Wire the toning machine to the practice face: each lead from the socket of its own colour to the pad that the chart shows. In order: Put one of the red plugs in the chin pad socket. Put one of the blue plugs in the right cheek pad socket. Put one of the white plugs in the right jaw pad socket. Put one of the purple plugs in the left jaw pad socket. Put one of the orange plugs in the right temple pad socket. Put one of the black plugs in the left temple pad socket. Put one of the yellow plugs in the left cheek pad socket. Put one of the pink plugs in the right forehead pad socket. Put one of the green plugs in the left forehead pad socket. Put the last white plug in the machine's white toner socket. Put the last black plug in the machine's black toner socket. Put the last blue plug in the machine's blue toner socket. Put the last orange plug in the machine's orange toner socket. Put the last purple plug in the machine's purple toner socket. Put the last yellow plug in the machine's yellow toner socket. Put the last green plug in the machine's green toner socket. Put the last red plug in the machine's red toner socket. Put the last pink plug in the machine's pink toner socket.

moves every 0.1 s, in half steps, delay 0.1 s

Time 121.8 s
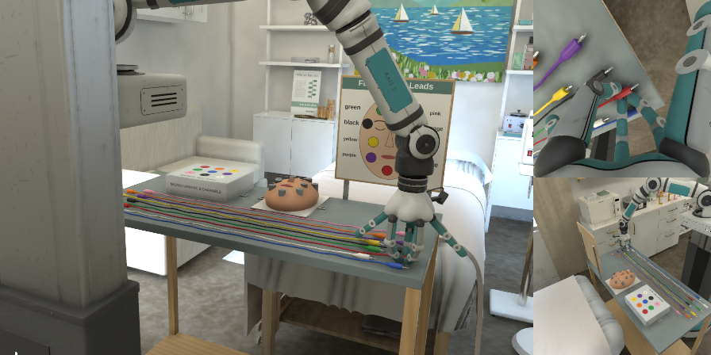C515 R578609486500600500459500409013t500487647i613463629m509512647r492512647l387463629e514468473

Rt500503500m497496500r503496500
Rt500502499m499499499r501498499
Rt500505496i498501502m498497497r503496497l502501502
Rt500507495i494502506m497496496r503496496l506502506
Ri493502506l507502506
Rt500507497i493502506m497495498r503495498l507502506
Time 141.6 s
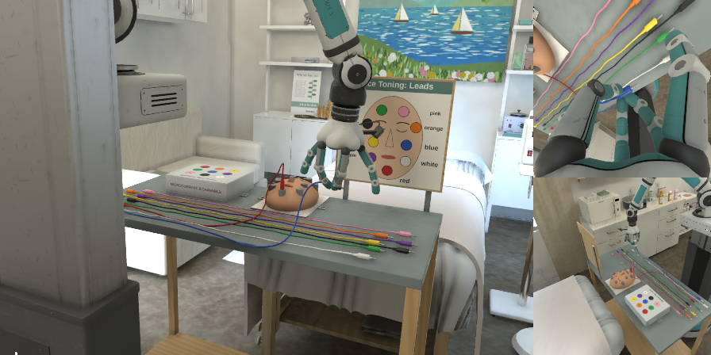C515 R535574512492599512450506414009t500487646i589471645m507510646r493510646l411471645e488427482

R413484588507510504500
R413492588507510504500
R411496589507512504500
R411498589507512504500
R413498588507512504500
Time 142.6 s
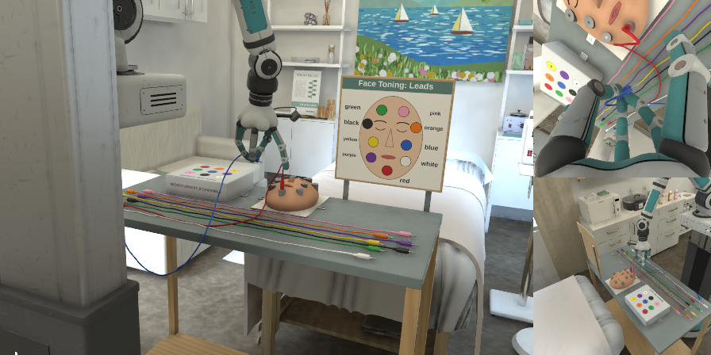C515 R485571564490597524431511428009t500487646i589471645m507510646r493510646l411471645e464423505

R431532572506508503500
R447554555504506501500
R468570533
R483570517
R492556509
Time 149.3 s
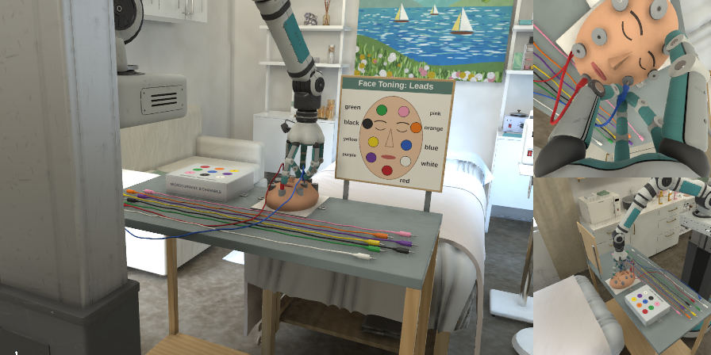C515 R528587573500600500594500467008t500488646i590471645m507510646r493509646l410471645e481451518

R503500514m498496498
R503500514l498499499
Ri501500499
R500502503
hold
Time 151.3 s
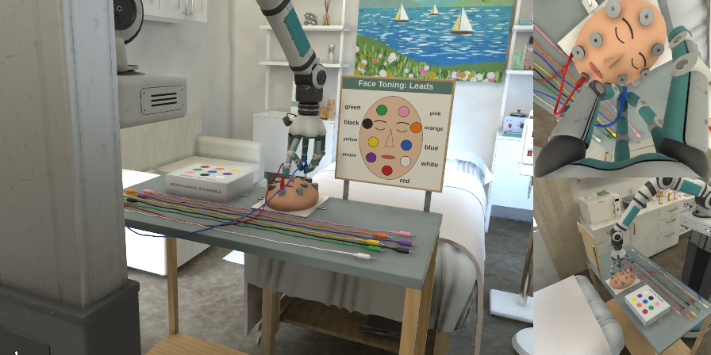C515 R529582575500600500595500467008t500488646i593469643m508510646r494509646l407470643e481450518

hold
hold
hold
R499512496
R497522494
R497522494
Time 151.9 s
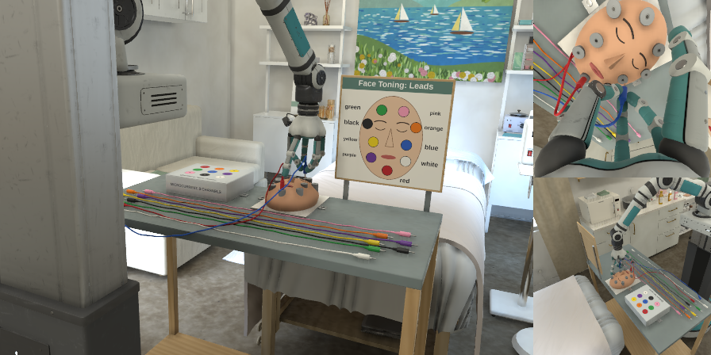C515 R528584574500600500595500467008t500488646i593469643m508510646r494509646l407470643e481451518

R500516497
R499508501
R500502506
hold
R499500501
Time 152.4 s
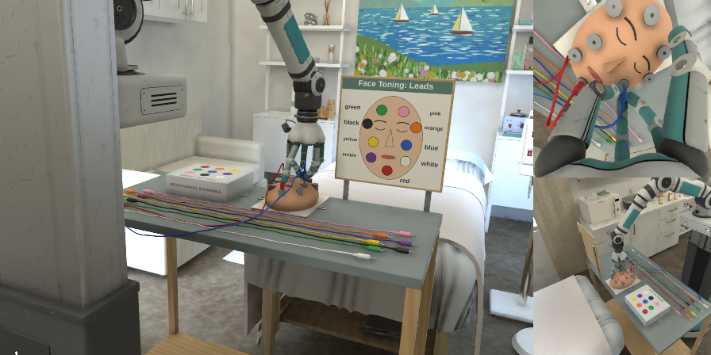C515 R528587575500600500594500467008t500488646i593469643m508510646r494509646l407470643e481453519

hold
hold
hold
hold
R500504497t500506496i501500500m497496498r503496497l499500499
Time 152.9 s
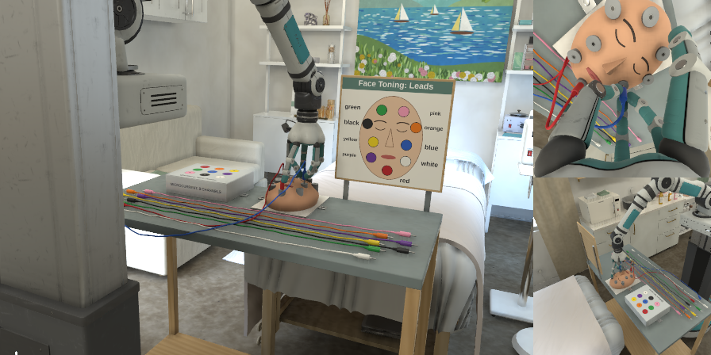C515 R528587575500600500595500467008t500488646i593469643m508510646r494509646l407470643e481453519

R500508497t500511493m495492495r505492494
R500512497t500514492i499501500m493490494r507490493l501500500
R500512497t500513492i498501501l502501501
R500510497i497501501l503501502
Ri497501501m493489493
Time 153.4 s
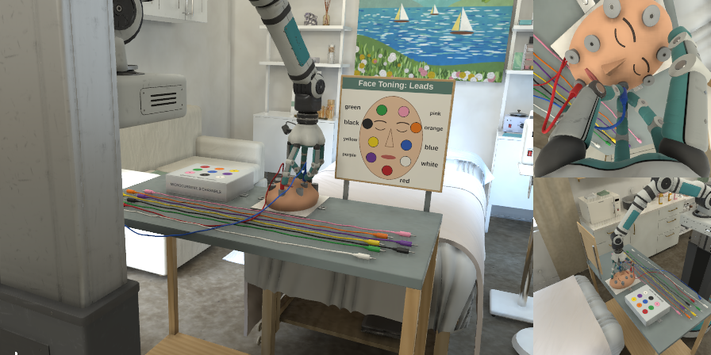C515 R528589575500600500595500467006t500489645i592470644m507510646r494508645l408470643e482454520

Rl502501501
hold
R500498497
hold
hold
hold
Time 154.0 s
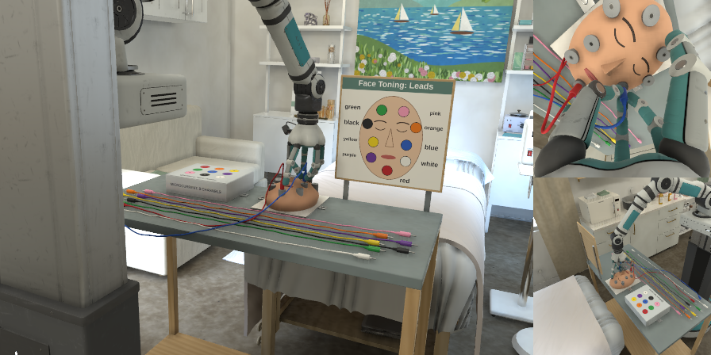C515 R529589575500600500595500467006t500489645i589471645m507510646r494508645l410471645e482454519

R500498497
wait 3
Ri500500501m494490493r507491493l501500500
Rt500506497m497495497r503496497
Rt500499500i499500500m499500500r499500500l499500500
Ri499500500m500501500l499500500
Rr500501500
Rt500500499m501501499
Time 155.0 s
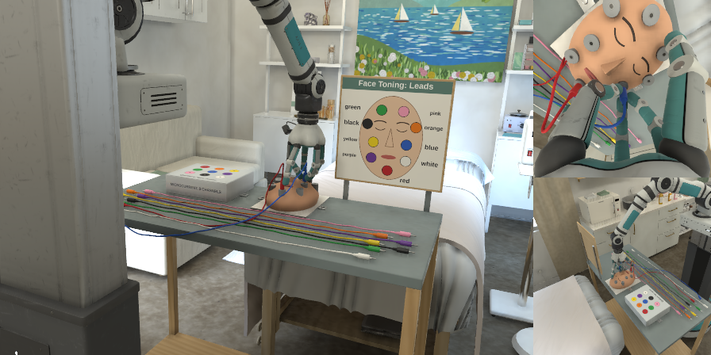C515 R529589575500600500595500467011t500487646i590471645m509512646r493510646l410471645e482454519

Rt500499500i502499499r499502500l499500499
Rt500498500m501502500r499502500
Ri502500499m501501500
R499498499
R497498500t500499500i510497494r499501500l490496494
R499496501t500499501i515495491r498502501l485495491
R499492501t500499501i515495490l487495492
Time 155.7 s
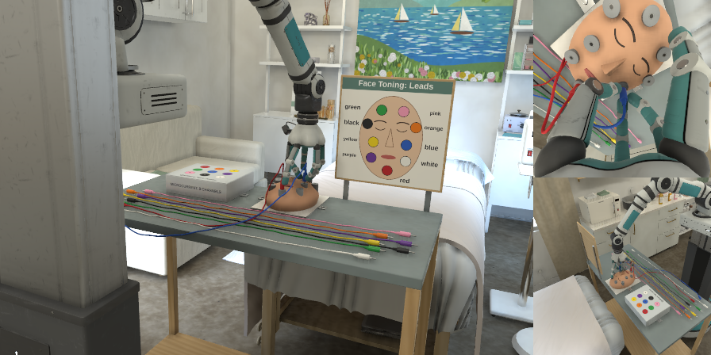C515 R528588575500600500594500467015t500485646i599468640m510513646r492512646l401468640e482454520

R500492500t500499501i512496491l488496491
Ri508497493
Rl494498495
Ri503499497
Rt500501500l497499498
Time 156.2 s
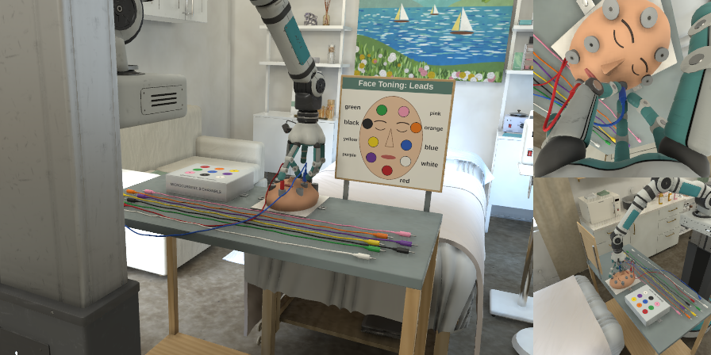C515 R529588576500600500595500467016t500484647i612463629m510513646r491513647l388464629e481454519

Rt500504500m498498501r502497500
Rt500505500i501500500m498497501r503496500
Rt500505500m497496500r503496500
Rt500506500m496495500r503495500
Rt500502499m499498499r501498499
R499498499t500507496i498501502m496495496r504495496l502500501
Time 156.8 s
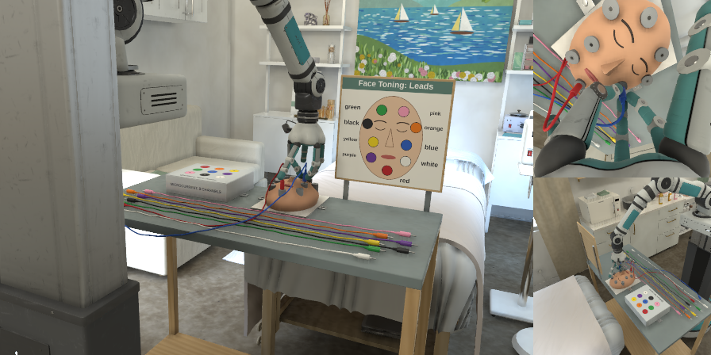C515 R529587576500600500595500467009t500489648i613463629m508511648r492510648l387463629e481454519

Rt500511492i495501504m494491493r507491493l505501504
Rt500514491i493502506m492490492r508490492l506502505
Ri494502505l506502505
Ri494502505l506502505
Ri494502505l506502505
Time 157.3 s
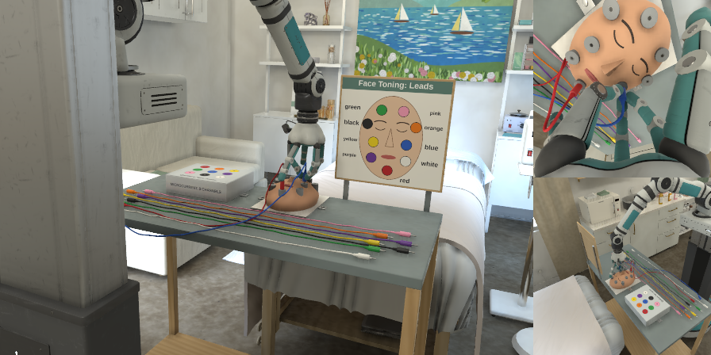C515 R528588576500600500595500467007t500490647i606465635m507510647r493510646l394465635e481454519

Ri494502504l506502504
Ri494502504l506502504
Rl506502504
Ri495502503l507502504
hold
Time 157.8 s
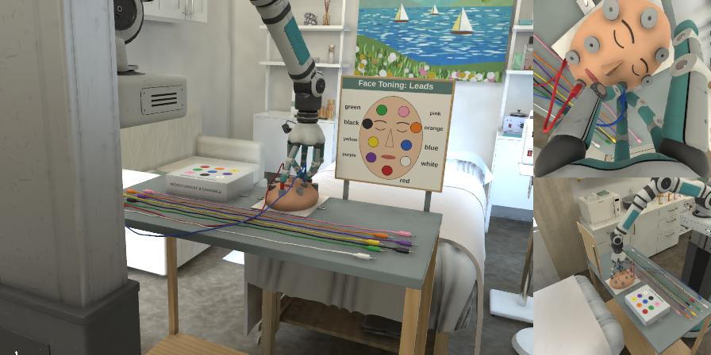C515 R528588576500600500595500467007t500489647i598468641m507510647r493510646l403468641e481454519

hold
Rt500516490i498501501m491488492r509488492l503501501
R499496499t500525481m486482484r514481484l501501501
Rt500529476i498500501m483478480r517478480l501501501
R497498497i498500501r517478479l502501501
R497502497i498501501
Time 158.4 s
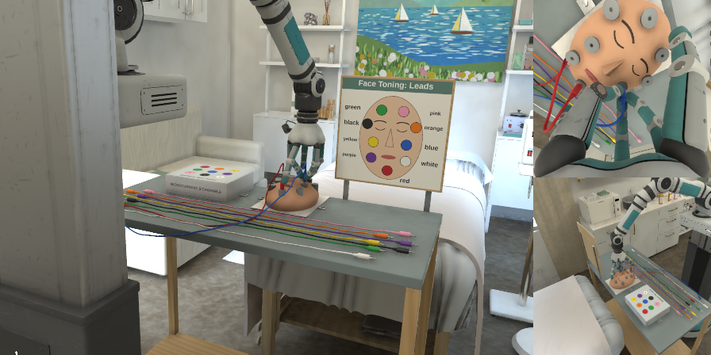C515 R528588576500600500595500467006t500491645i593470644m507510646r493509646l409470644e481454519

R497510497i498501501m483477479
R496516496t500528478l501500500
R496522493
R496528493
R496530493t500528477i498500500
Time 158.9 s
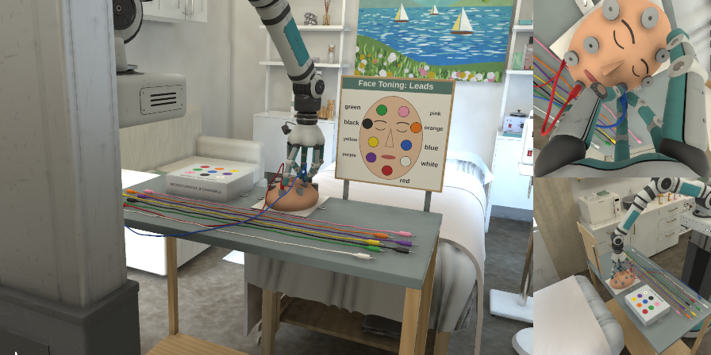C515 R528589576501600501595500467005t500491645i591471644m507509646r493509646l411471645e482455520

R496528493
hold
hold
hold
R499510496
R499498499t500522484m487483486r513483486
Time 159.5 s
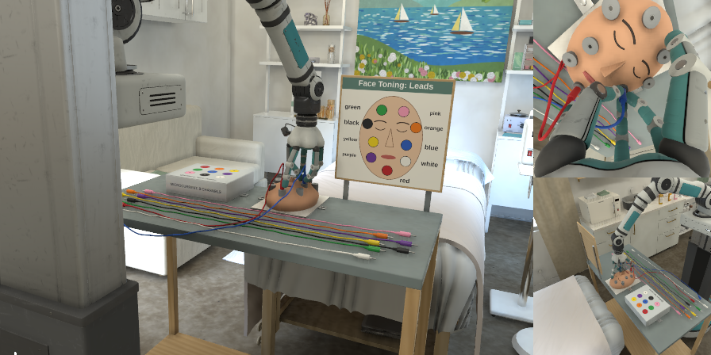C515 R528590576501600501595500467005t500491645i589471645m507509646r493509645l411471645e482455520

R499496499t500508495m495494496r505494496
Rt500499500m500499500r501500500
Rm501500500r500500499
Rt500500499m500500499r500500499
Rt500500499m500500499r500500499
Rt500498499i502500499m501502499r499502499l498500499
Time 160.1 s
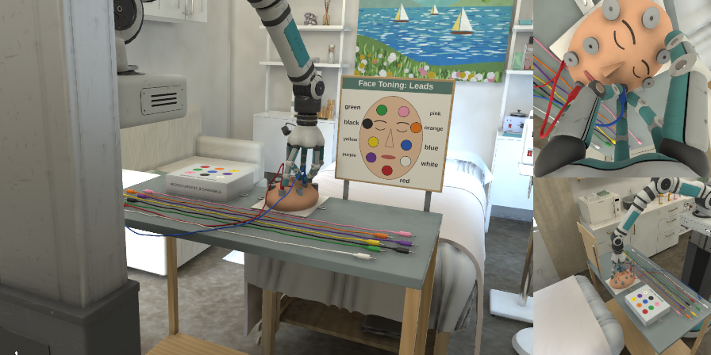C515 R528590576500600500595500467011t500487646i589471645m508511646r492511646l411471645e482455520

Rt500494500i509497496m503504500r497505500l491497495
Ri515495491m503505500r497505500l484495491
Rt500496501i513496492m502503501r498503501l484495490
Ri512496491l487496490
Ri509497493l492497493
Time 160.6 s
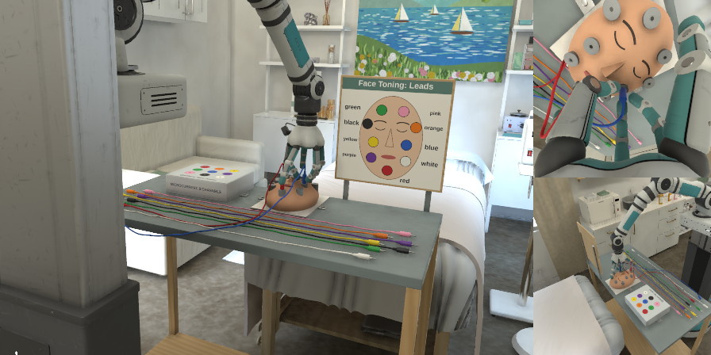C515 R528590576500600500595500467022t500482646i605466636m511515646r489515646l394466634e482455520

Ri507498494l494498495
Ri505499496
hold
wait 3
R500500497
hold
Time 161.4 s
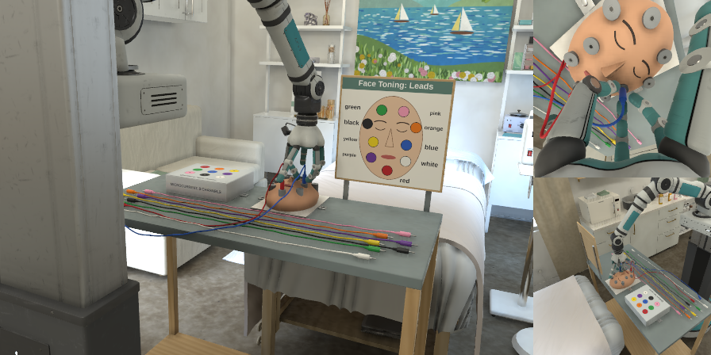C515 R528590576500600500595500467022t500481646i613464629m511516647r489515646l387464629e482455520

hold
hold
R499476499
R500452497500502500500
R504432484500510500500
R508428466500522500500
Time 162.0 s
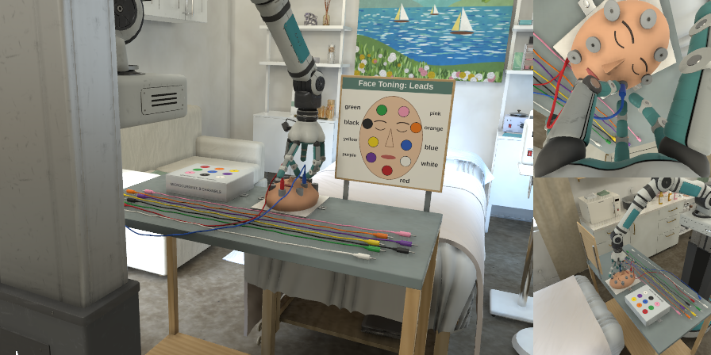C515 R529581575500600500593500464022t500481646i613464629m511516647r489515646l387464629e480449517

R517452430500546500500
R525482396500568500500
R530498376500582500500
R533500371500588500500
R533506368499586501500
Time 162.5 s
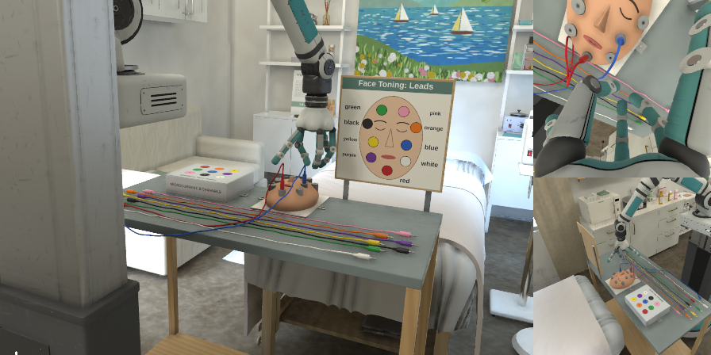C515 R535575548500600501554500416022t500481646i613464629m511516647r489515646l387464629e483436503

R533516368499582501500
R533528371500574500500
R530540374499566499500
R529550378497558500500
R527558382500552500500
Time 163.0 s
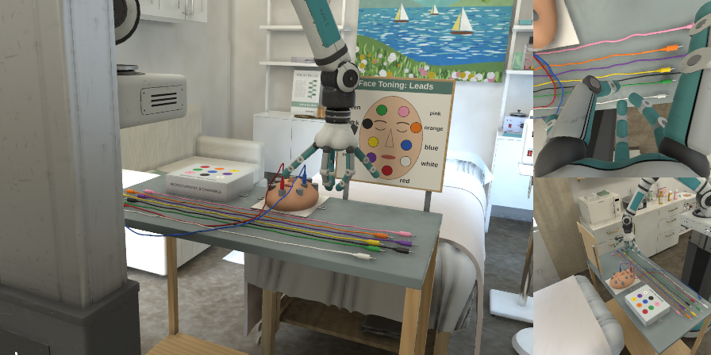C515 R543583516500600500495500400022t500481646i613464629m511516647r489515646l387464629e493437488

R526564389500544500500
R523566398499536499500
R518552423499526499500
R510532452499516499500
R502512477499508499500
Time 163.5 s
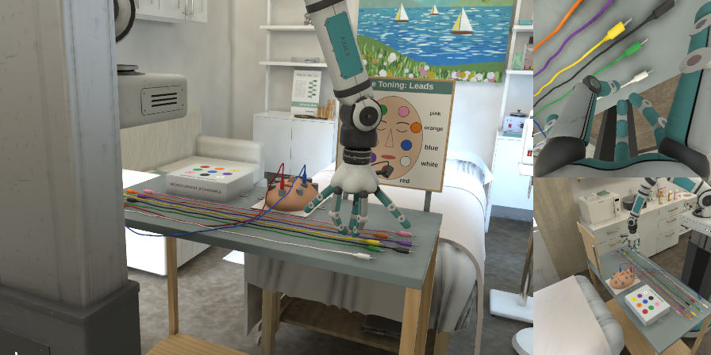C515 R550599490499600501460500408022t500481646i613464629m511516647r489515646l387464629e504446477

R497502492
hold
hold
hold
hold
hold
